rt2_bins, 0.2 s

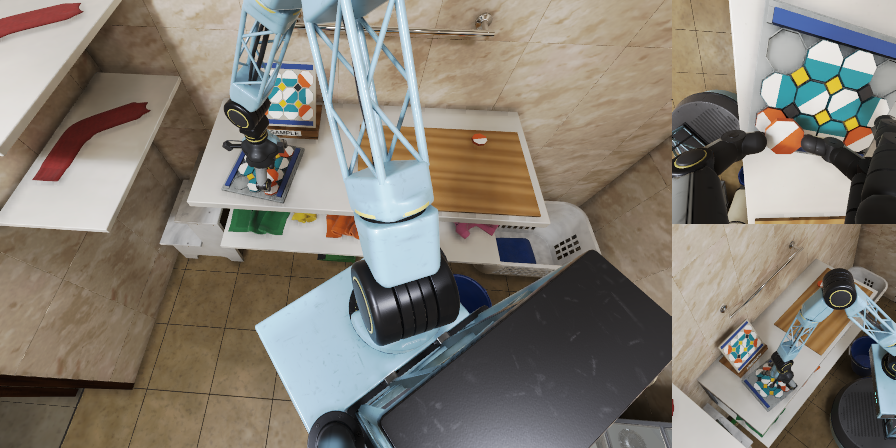R 620 9 63, 4 -3 -100, 80 -60 5, 41, tips 0 -33 158, 30 118 163, 0 31 161, -30 117 162. Camera -5 168 853, 40 -26 -88, -55 -84 0

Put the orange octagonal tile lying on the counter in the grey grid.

0 151 160 119 128 127 112 211 128 128 128 128 128 128 128 128 128 128 128 128
